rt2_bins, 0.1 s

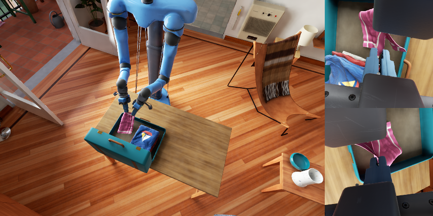R 556 44 149, 45 29 -85, 88 0 47, 2. L 556 110 149, 44 -29 -85, -89 0 -46, 7. Base. Camera 1097 530 1310, -50 -17 -85, -39 92 4

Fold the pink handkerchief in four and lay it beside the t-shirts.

0 133 130 136 125 124 127 255 133 130 134 124 125 126 238 128 128 128
